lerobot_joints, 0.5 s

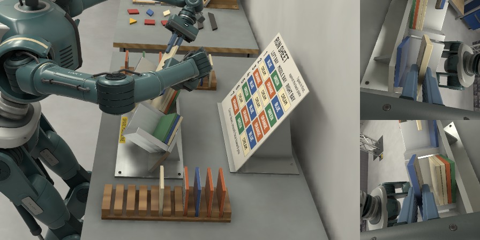R joints 101 38 -102 89 -30 71 -39, 433 -47 229, -38 68 -63, 85 0 -52, 9. L joints 97 52 -99 78 145 -92 128, 451 214 210, -40 -66 -64, -85 0 53, 9. Torso joints 380. Base. Camera 376 -1442 982, 6 84 -54, 100 -3 7
{"right_j1.pos": 101.5, "right_j2.pos": 37.7, "right_j3.pos": -102.3, "right_j4.pos": 88.5, "right_j5.pos": -30.4, "right_j6.pos": 71.4, "right_j7.pos": -39.0, "right_grip.pos": 9, "left_j1.pos": 96.7, "left_j2.pos": 52.2, "left_j3.pos": -98.8, "left_j4.pos": 78.3, "left_j5.pos": 144.6, "left_j6.pos": -92.4, "left_j7.pos": 127.9, "left_grip.pos": 8, "t1.pos": 380.1, "forward.pos": 0.0, "left.pos": 0.0, "turn_left.pos": 0.0}

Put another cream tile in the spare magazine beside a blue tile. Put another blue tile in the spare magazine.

{"right_j1.pos": 97.8, "right_j2.pos": 36.4, "right_j3.pos": -103.0, "right_j4.pos": 91.0, "right_j5.pos": -29.2, "right_j6.pos": 65.6, "right_j7.pos": -38.6, "right_grip.pos": 0, "left_j1.pos": 92.6, "left_j2.pos": 53.1, "left_j3.pos": -99.0, "left_j4.pos": 81.2, "left_j5.pos": 147.3, "left_j6.pos": -87.4, "left_j7.pos": 128.2, "left_grip.pos": 0, "t1.pos": 379.7, "forward.pos": 0.1, "left.pos": 0.0, "turn_left.pos": 0.0}
